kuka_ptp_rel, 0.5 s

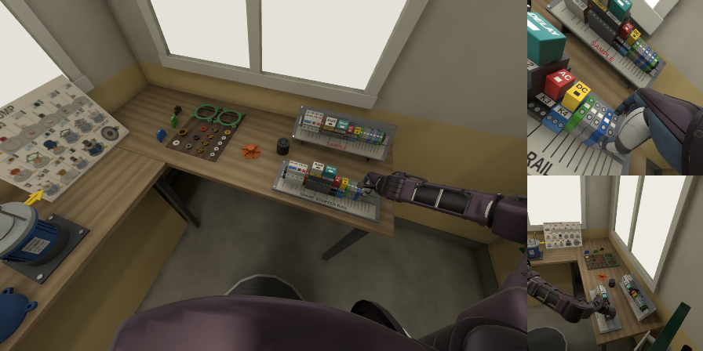R joints 73 62 -115 92 26 -35 93, 502 -334 58, 2 6 -100, 96 -28 0, 24, tips 13 12 104, 13 59 105, 6 38 52, -9 36 47, -19 36 43. Torso joints 717. Base. Camera 122 3 666, 56 5 -83, 8 -100 0

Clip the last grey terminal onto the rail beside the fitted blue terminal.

PTP_REL {A1 1.60, A2 0.86, A3 -0.06, A4 1.71, A5 1.64, A6 -1.18, A7 -1.56}
GRIP(31.9)
SET_thumb({thumb_x -0.6, thumb_y -22.9, thumb_z 3.0})
SET_index({index_x -3.0, index_y 21.5, index_z 4.3})
